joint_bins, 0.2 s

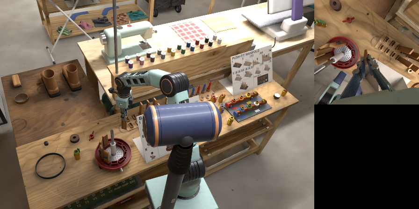R joints 0 34 23 95 -16 54 -27, 530 154 213, 1 0 -100, 84 -54 1, 11. Torso joints 377. Base. Camera -443 394 1378, 63 -28 -72, -33 -94 8

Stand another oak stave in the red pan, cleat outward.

119 129 138 135 121 124 111 0 128 128 128 128
